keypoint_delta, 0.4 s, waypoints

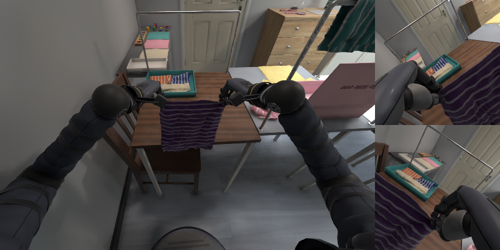R 131 336 415, -24 92 33, -22 -38 90, 0, tips 16 44 122, 20 57 124, 4 54 124, -12 53 122, -27 55 110. L -92 336 407, 21 92 34, -15 38 -91, 0, tips 14 -42 126, 21 -51 126, 4 -49 126, -13 -47 121, -27 -49 110. Base. Head -4 48. Camera 1347, 0 74 67, 100 0 0

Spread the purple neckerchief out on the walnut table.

R499515542498496509498495509t501505498i500495498m500500500l500500500 L497515542502497508502496508t503481493i498512495m501507497r500500500l500500500 B500500500
